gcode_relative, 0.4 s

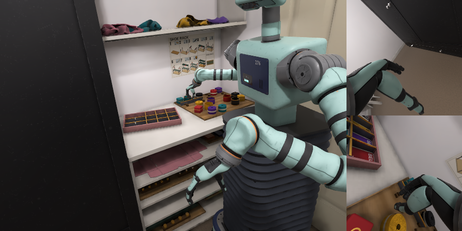R 144 -659 92, -6 -5 -100, 55 -83 0, 20, tips 12 23 105, 18 56 106, 4 56 106. L 417 309 163, 0 0 -100, -100 0 0, 81, tips 13 10 103, 18 -89 104, 3 -90 105. Base. Camera 575 722 590, -19 -90 -40, -97 24 -9

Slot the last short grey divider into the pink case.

T1 G91 G1 X-1.2 Y2.7 Z2.4 A-0.1 B0.0 C0.0 S20.4
T2 G91 G1 X-1.2 Y3.0 Z-0.3 A-0.2 B-0.1 C0.0 S80.6
M100 (base) 9.1 -36.8 -0.1
